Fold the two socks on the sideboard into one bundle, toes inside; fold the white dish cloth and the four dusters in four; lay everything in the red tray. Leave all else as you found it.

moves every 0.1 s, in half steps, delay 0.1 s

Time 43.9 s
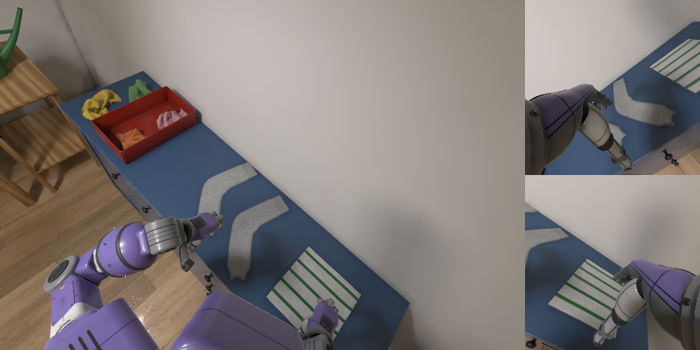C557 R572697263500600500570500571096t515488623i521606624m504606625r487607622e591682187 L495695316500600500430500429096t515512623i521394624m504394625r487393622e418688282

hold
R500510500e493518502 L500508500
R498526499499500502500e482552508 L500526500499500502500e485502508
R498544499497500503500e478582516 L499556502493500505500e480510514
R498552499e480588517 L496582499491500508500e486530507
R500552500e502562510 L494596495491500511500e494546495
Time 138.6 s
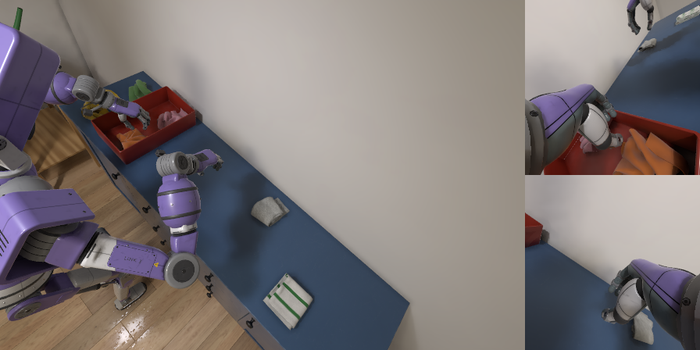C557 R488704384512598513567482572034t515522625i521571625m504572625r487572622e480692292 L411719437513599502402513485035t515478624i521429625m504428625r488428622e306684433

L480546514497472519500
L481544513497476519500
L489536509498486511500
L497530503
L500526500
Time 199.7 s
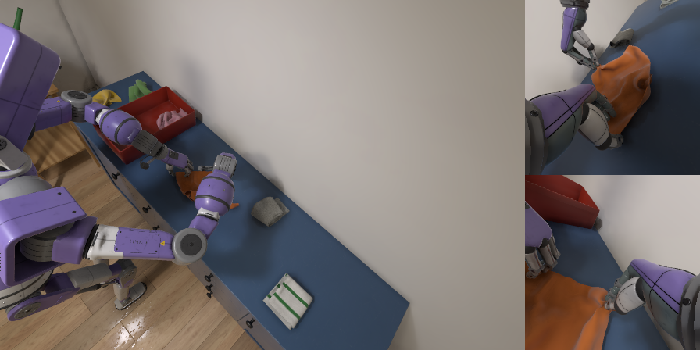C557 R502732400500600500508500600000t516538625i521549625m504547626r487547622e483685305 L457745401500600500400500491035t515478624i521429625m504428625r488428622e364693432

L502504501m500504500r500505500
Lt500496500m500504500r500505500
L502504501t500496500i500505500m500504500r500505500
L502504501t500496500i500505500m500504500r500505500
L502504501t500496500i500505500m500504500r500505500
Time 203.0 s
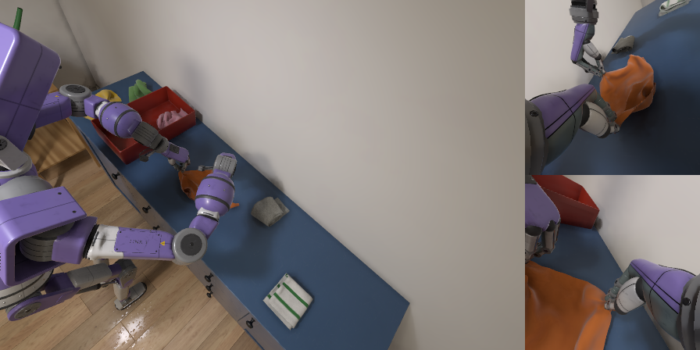C557 R502732400500600500508500600000t516538625i521549625m504547626r487547622e483685305 L458737402500600500400500494000t516458624i521447626m503452624r488453621e365687434

R492450482517506499500 L498444514500506482500
R488438477521506497500e504478443 L496432517500506479500
R487440478521506497500 L494434516500506479500
R490440478521506497500 L496434517500506479500
R490442478520506499500 L497436519500506479500
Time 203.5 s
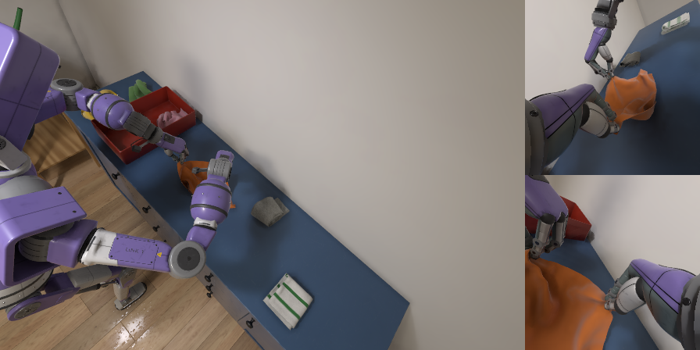C557 R500720397503599514512486598000t516538625i521549625m504547626r487547622e484681294 L457724406514599500401514498000t516458624i521446626m503452624r488453621e358684438

R490440478520506499500 L497434519500506479500
R489442480521504497500 L496436517499506480500e470478513
R488440484520506496500 L495436515499504480500e471476512
R485442487518506497500 L494438510500504482500
R485440490518508497500 L494436510500504482500
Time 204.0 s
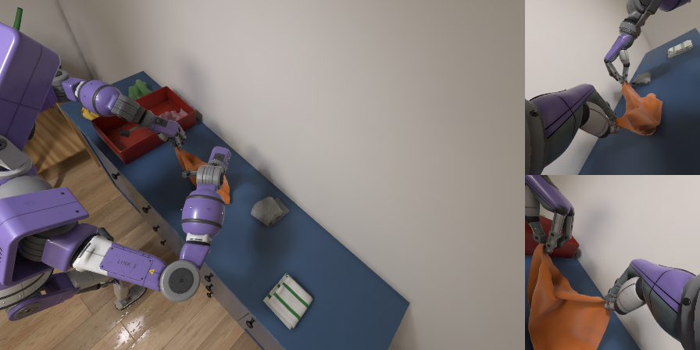C557 R497704392507594532516467593000t516538625i521549625m504547626r487547622e483677281 L457706410533594498406533503000t516458624i521446626m503452624r488453621e350679441

R484442488517508496500 L494436510497504482500
R484440488517508496500 L492436509497504482500
R484440488520506496500 L494436510497504482500
R484440488518506494500 L494438510497504482500
R486442488517508496500 L494438510499504480500
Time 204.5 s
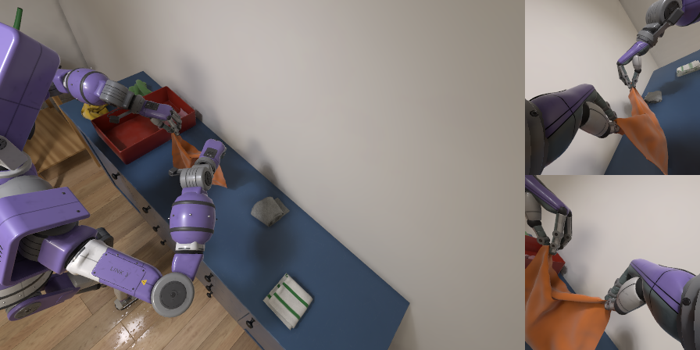C557 R493686389514587548521450584000t516538625i521549625m504547626r487547622e481672272 L456687413550586496414550506000t516458624i521446626m503452624r488453621e342674443

R485440490520508496500 L494436510499504480500
R484442488518508494500 L494438510499504483500
R484442488517508496500 L494438510499504483500e483480504
R485446490517506496500e496484486 L494442510499504483500e482482503
R490466494511504496500 L496464505499502489500e492490501
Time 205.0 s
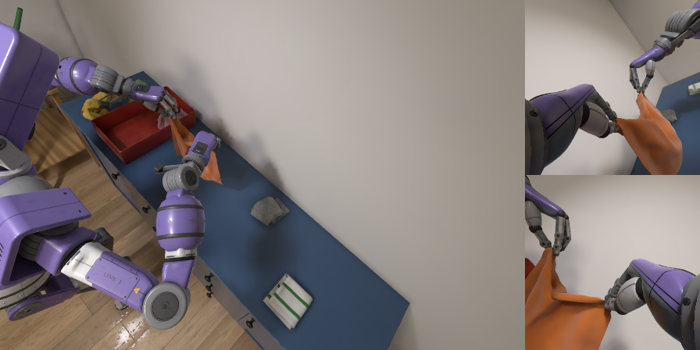C557 R489671387521578559525437574000t516538625i521549625m504547626r487547622e479669268 L455671415563578493423563508000t516457624i521446626m503452624r488453621e338671444

hold
L502500501
hold
L500500500
hold
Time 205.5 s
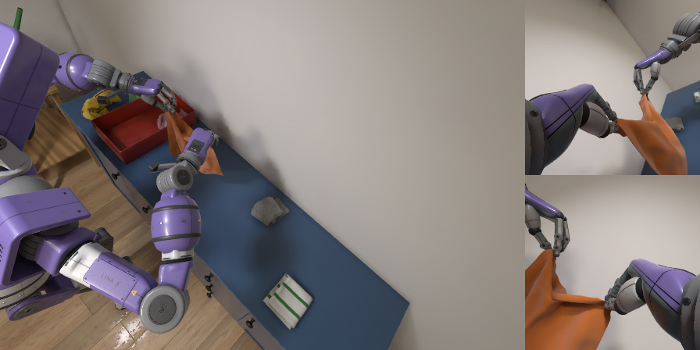C557 R488666386523574563525433570000t516538625i521549625m504547626r487547622e479668267 L454666416566575492426567509000t515457624i521446626m503452624r488453621e337669444

hold
hold
hold
hold
hold
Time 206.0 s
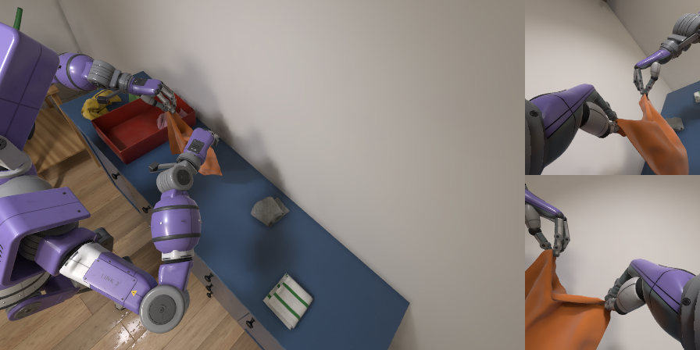C557 R488666386523574563525433570000t516538625i521549625m504547626r487547622e479668267 L454666416566575492426567509000t515457624i521446626m503452624r488453621e337669444

hold
hold
hold
hold
hold
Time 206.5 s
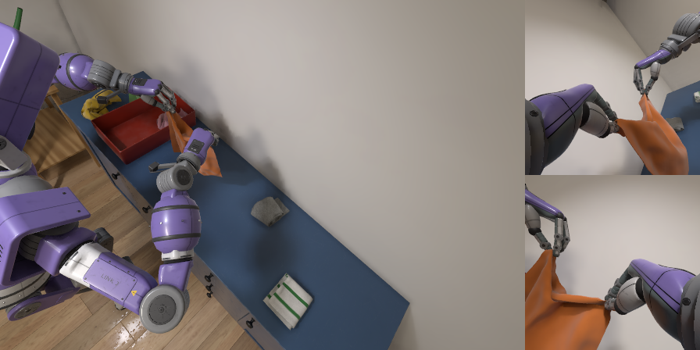C557 R488666386523575563525433570000t516538625i521549625m504547626r487547622e479668267 L454666416566575492426567509000t515457624i521446626m503452624r488453621e337669444

hold
hold
hold
hold
hold
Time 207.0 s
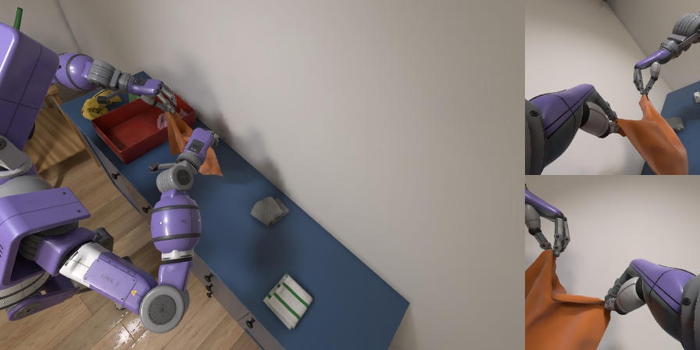C557 R488666386523574563525433570000t516538625i521549625m504547626r487547622e479668267 L454666416566575492426567509000t515457624i521446626m503452624r488453621e337669444

hold
hold
hold
hold
hold
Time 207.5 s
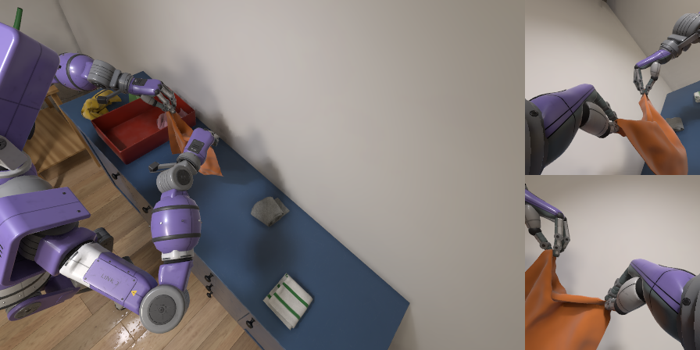C557 R488666386523574563525433570000t516538625i521549625m504547626r487547622e479668267 L454666416566575492426567509000t515457624i521446626m503452624r488453621e337669444

hold
hold
hold
hold
hold
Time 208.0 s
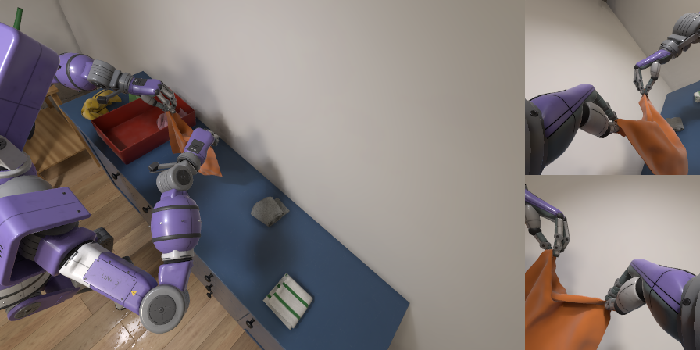C557 R488666386523574563525433570000t516538625i521549625m504547626r487547622e479668267 L454666416566575492426567509000t515457624i521446626m503452624r488453621e337669444

hold
hold
hold
R510502504 L506502508
R519504509 L512504516
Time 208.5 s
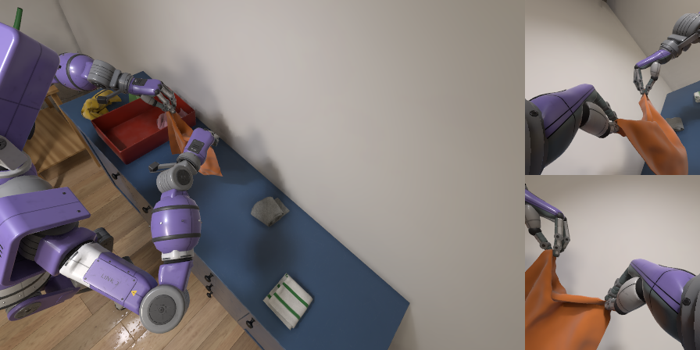C557 R488666386523574563525433570000t516538625i521549625m504547626r487547622e479668267 L454666416566575492426567509000t515457624i521446626m503452624r488453621e337669444

R523506510 L516506519
R522506508 L514508517
R520506507 L514506517
R522506508 L514504517
R522506508 L513504519
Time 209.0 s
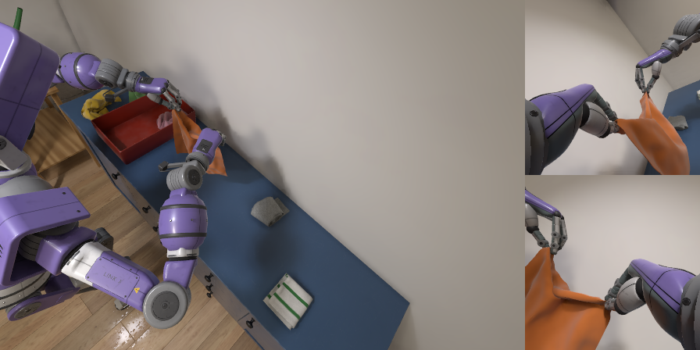C557 R495668389523575563525433570000t516538625i521549625m504547626r487547622e480669269 L459668421566575492426567509000t515457624i521446626m503452624r488453621e339669444

R523506510 L514508520
R525512514 L520514520
R527522521500502500500 L526522522500498500500
R529526522499502502500 L527524524
R527524524499502502500 L527524526502498501500
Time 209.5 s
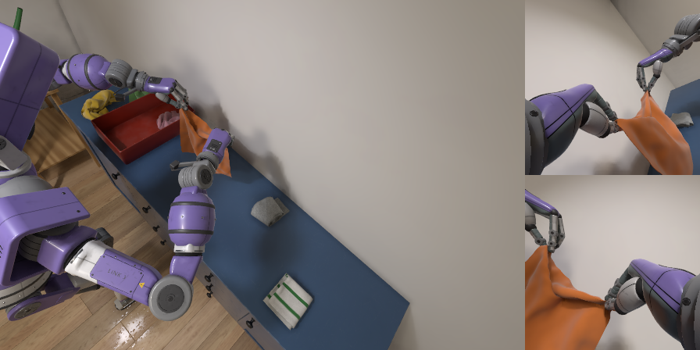C557 R501672392523575562525434570000t516538625i521549625m504547626r487547622e481672272 L464672427566575492426566508000t515457624i521446626m503452624r488453621e342670444

R527524524 L526526525
R529524522498504499500 L527524524500498500500e520500499
R529524522 L527524524499498502500
R529524525499504502500 L526524525500498503500
R530524523 L526524525
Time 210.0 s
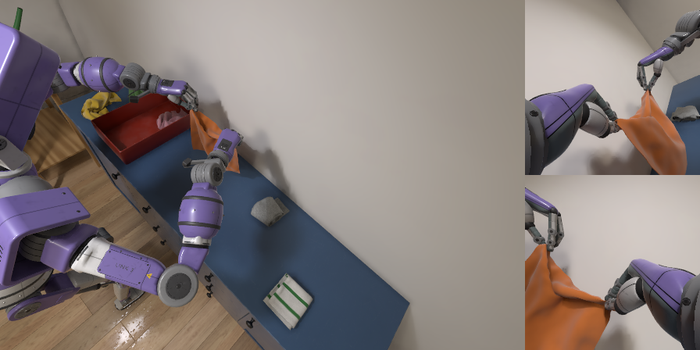C557 R509678399524576561527435571000t516538625i521549625m504547626r487547622e482677280 L471678433565576493425565507000t515457624i521446626m503452624r488453621e348671443

R529526522 L527526524502498501500
R527524524498502499500 L527524524
R526522522498504499500 L526522522500498500500
R517514514 L517514514
hold
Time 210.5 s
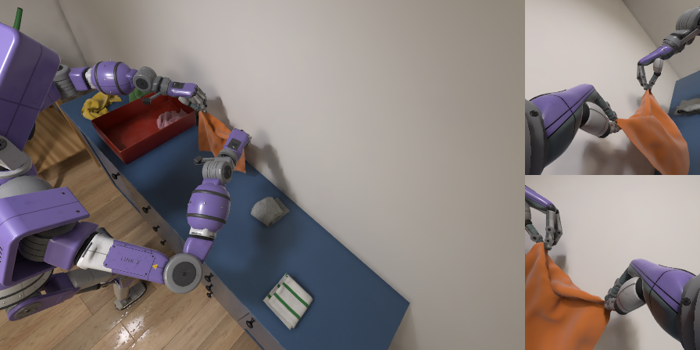C557 R516685405525577559529436571000t516538625i521549625m504547626r487547622e483680287 L478685440564576494424564506000t515457624i521446626m503452624r488453621e355674442

R500498497500500500500
L497500500
R500500500
hold
hold
